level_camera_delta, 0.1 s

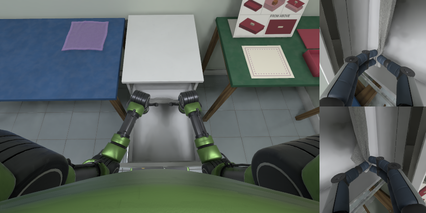R 136 862 428, -1 74 68, 0 -68 74, 0, tips 0 -17 142, 12 -2 146, -12 -3 144. L -95 862 426, -2 73 68, 0 68 -73, 0, tips 0 18 143, 12 2 146, -12 2 145. Base. Head 0 66. Camera 1577, 0 91 40, 100 0 0

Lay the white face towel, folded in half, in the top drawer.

R500504494t500521490i500480488m500483489 L500505494499500500500t500478490i500520488m500518489 B500500500 E499500
